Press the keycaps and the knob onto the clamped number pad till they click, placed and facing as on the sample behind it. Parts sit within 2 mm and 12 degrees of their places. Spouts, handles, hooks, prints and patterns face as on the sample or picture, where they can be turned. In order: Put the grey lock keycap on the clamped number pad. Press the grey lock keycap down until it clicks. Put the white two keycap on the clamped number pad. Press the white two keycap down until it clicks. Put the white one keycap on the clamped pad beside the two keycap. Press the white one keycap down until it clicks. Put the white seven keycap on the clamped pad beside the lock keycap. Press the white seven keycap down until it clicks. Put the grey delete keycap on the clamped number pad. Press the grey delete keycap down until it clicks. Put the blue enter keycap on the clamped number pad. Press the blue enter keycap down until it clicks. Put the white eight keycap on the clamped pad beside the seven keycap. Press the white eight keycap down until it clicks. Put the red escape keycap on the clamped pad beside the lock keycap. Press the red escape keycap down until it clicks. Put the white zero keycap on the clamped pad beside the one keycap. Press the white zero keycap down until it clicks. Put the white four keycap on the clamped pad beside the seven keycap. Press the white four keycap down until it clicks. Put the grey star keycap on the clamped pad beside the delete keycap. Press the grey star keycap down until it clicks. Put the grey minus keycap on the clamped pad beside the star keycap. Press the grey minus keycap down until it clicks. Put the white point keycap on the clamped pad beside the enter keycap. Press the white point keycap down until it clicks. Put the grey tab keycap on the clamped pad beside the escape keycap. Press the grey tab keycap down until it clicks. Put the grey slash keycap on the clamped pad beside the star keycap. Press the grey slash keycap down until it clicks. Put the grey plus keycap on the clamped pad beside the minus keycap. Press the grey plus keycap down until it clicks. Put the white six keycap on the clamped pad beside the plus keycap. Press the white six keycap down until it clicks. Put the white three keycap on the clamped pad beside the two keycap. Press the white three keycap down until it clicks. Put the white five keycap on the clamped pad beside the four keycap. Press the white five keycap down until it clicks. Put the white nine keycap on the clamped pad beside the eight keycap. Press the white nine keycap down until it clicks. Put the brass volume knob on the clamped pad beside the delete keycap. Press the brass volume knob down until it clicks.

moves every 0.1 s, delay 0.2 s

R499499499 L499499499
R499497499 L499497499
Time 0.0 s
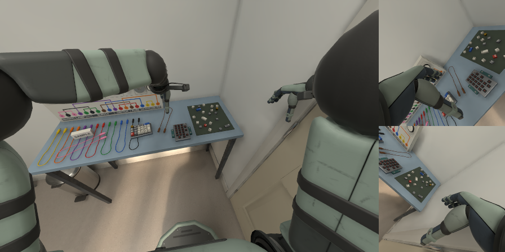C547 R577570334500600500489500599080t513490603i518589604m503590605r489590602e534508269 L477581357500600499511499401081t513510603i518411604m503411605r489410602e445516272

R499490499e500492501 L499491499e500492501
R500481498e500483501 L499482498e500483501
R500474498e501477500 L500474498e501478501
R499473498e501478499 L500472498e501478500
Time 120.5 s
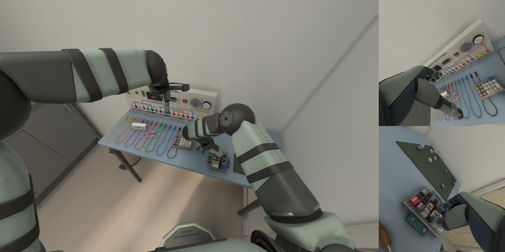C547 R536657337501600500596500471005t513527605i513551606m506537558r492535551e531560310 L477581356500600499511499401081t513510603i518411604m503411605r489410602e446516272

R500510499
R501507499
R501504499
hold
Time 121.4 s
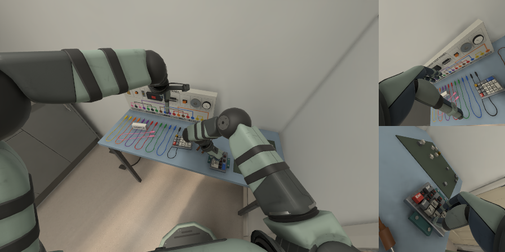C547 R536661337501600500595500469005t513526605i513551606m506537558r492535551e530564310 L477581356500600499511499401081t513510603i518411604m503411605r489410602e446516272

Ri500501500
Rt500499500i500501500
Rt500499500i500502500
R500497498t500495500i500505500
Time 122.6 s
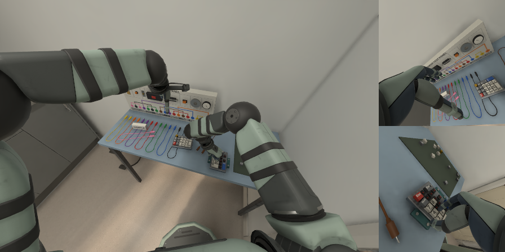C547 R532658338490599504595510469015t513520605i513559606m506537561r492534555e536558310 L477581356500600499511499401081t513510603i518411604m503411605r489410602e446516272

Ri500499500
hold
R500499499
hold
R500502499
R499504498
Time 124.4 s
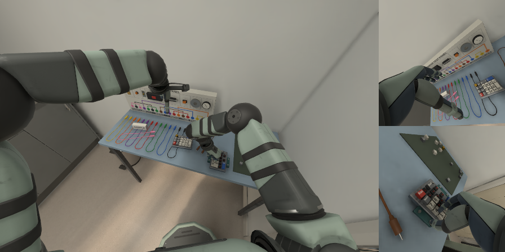C547 R532660339489599505594512468013t513520605i513554603m506537562r492534555e536560313 L476581358500600500511500401081t513510603i518411604m503411605r489410602e446516274

R497495500i499511503
R499492499
R502491498
R507491495i500497500
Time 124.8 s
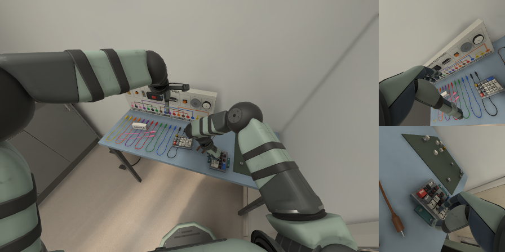C547 R531658338487599504594513469017t513520605i512562606m506537562r492534555e537558310 L477582357500600499511499401081t513510603i518411604m503411605r489410602e446516272

R513492492500499499500i501494499
R526494488500498498500i501494499
R539497485500497498500
R550498481499496498500
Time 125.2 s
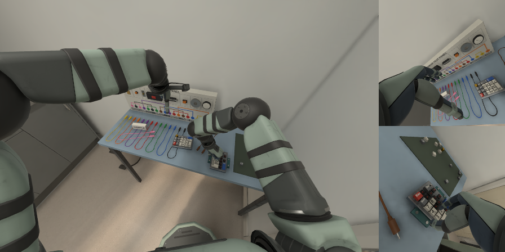C547 R537655336488599504595512470016t513520605i513560606m506537562r492534555e542554311 L477581356500600499511499401081t513510603i518411604m503411605r489410602e446516272

R555499478499495497500i500499500
R557499477499495496500
R557499477499495496500
R556500477499496496500
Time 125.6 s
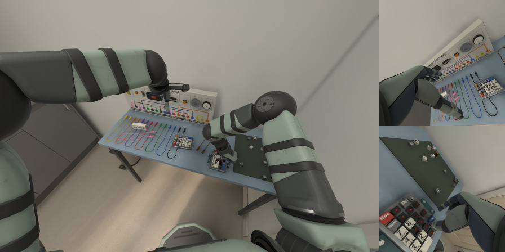C547 R555655328491600502597509476015t513520605i513559606m506537562r492534555e557549309 L477581356500600499511499401081t513510603i518411604m503411605r489410602e445516271

R556501478500496496500
R557503478500495496500
R554504479500495497500
R546505481500496497500
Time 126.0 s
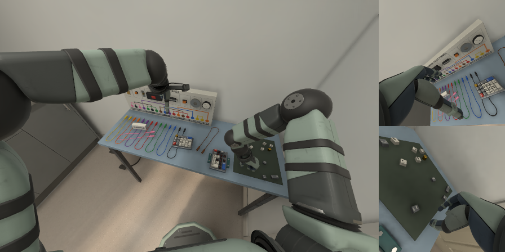C547 R579655319496600501598504482015t513520605i513558606m506537562r492534555e572547305 L477581357500600499511499401081t513510603i518411604m503411605r489410602e445516272

R535504485500498497500
R521503491500499498500
R510501495500499499500
hold
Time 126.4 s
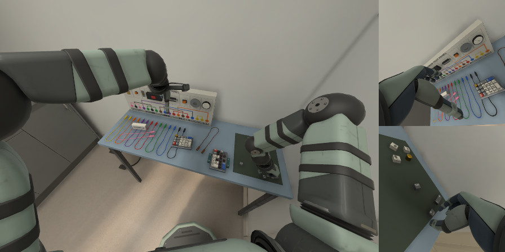C547 R597658312500600500599501487015t513520605i513558606m506537562r492534555e581548301 L476581357500600499511499401081t513510603i518411604m503411605r489410602e445516272

hold
hold
hold
hold
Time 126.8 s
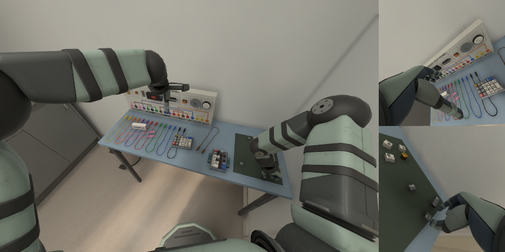C547 R598658311500600500599500487015t513520605i513558606m506537562r492534555e582548301 L476581357500600499511499401081t513510603i518411604m503411605r489410602e445516272

hold
R498499499
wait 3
R500507501
R501515502
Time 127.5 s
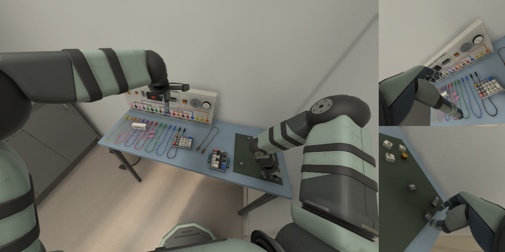C547 R598658311500600500599500487015t513520605i513558606m506537562r492534555e582548301 L476581357500600499511499401081t513510603i518411604m503411605r489410602e445516272

R501517501
R500515500
R499510499
R499505498
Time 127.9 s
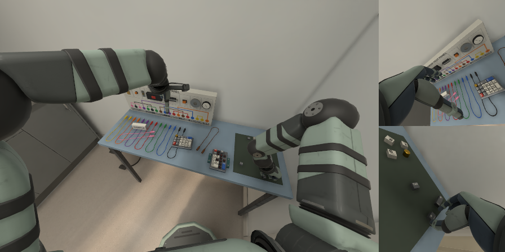C547 R599664312500600500599500487015t513520605i513558606m506537562r492534555e581553304 L476581357500600499511499401081t513510603i518411604m503411605r489410602e445516272

R499501498
hold
hold
Rt500503500i500497500
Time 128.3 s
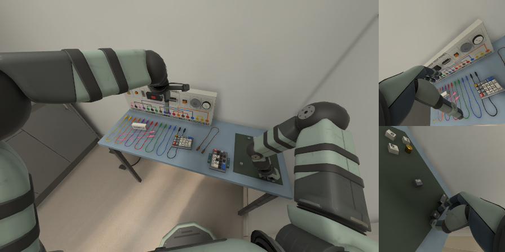C547 R598666312500600500599500487015t513520605i513558606m506537562r492534555e580555304 L476581357500600499511499401081t513510603i518411604m503411605r489410602e445516272

Rt500506500i500494500
Ri500494500
Rt500506500i500494500
Rt500506500i501494500
Rt500502499i500497499
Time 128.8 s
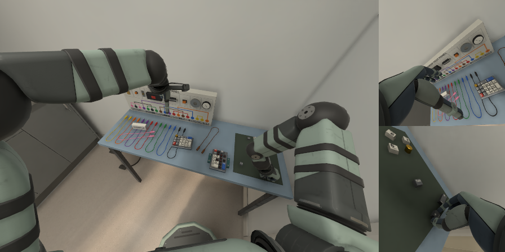C547 R598666312500600500599500487007t513526605i513553606m506537562r492534555e580555304 L476581357500600499511499401081t513510603i518411604m503411605r489410602e445516272

Rt501505498i501494498m500500499r500500499
R499500499t500505498m500500498r500500498
R499498499t500507498i501494498m500500497
R499488499r500500498
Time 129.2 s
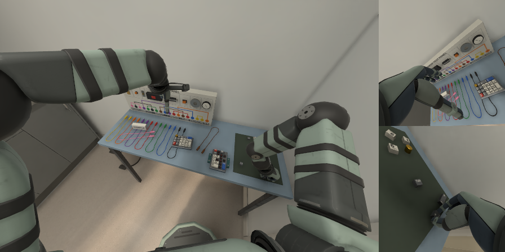C547 R598666312500600500599500487005t513526605i513551606m506537561r492534554e580555304 L476581357500600499511499401081t513510603i518411604m503411605r489410602e445516272

R499479499
R498476500t501506499m500500498r500501498
R494479502500501500500
R485484507500502500500
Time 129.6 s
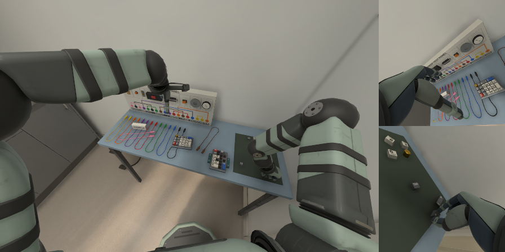C547 R598659312500600500599500487005t512526605i513551605m506537558r492534552e581549302 L476581357500600499511499401081t513510603i518411604m503411605r489410602e445516272

R476489513500502500500
R466493519500503500500
R457497524500504500500
R452498526500504500500
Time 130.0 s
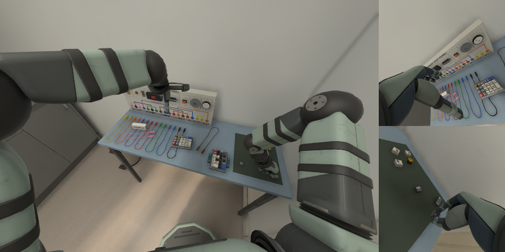C547 R587655319500600500599500483005t513526605i513551605m506537558r492535551e574546304 L476581357500600499511499401081t513510603i518411604m503411605r489410602e445516272

R452499526500504500500
R452499527500505500500
R452500527500505500500
R453501526500504500500
